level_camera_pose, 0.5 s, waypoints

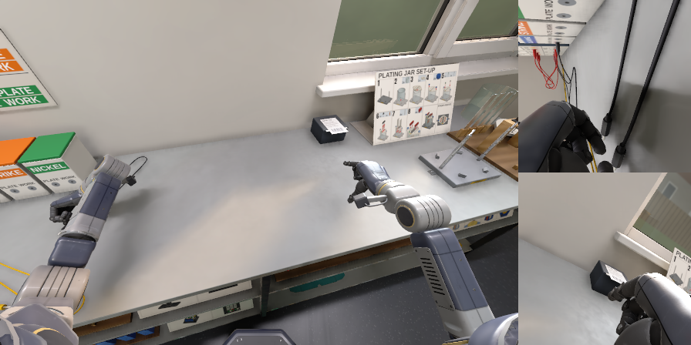R 276 472 422, -15 87 47, 0 -48 88, 72, tips 15 -12 123, 16 105 124, 6 44 74, -10 40 66, -21 39 60. L -557 562 304, -20 69 -69, 96 -1 -29, 1, tips 18 -35 104, 19 -59 105, 6 -44 73, -10 -40 65, -21 -39 58. Base. Head 0 46. Camera 580, 0 72 70, 100 0 0
R569618355485587547500452588072t500500500i500500500m500500500r500500500l500500500 L361641326480569431596499471001t500500500i500500500m500500500r500500500l500500500 B500500500 E500500

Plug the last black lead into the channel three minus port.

R569618355485587547500452588071m500500501r500500501 L361645327478564427596500471007t500504503i500497503m500500501r500500501l500500502
